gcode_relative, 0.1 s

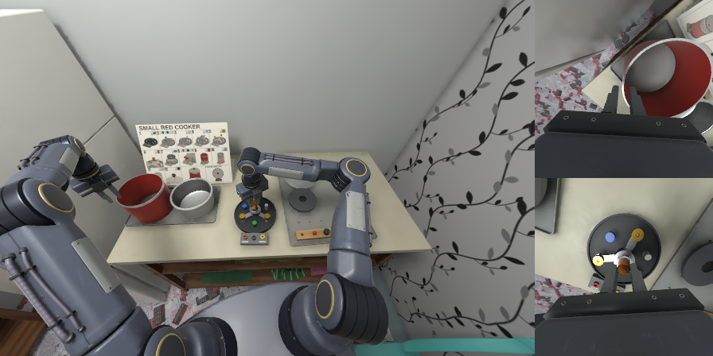R 468 -71 906, 0 0 -100, 31 -95 0, 22. L 578 438 965, -1 0 -100, 55 -83 0, 18. Base. Head -14 47. Camera 51 -19 1506, 66 -17 -74, -25 -97 0

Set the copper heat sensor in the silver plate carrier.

T1 G91 G1 X-0.3 Y-1.0 Z-2.1 A0.0 B0.0 C0.0 S0.0
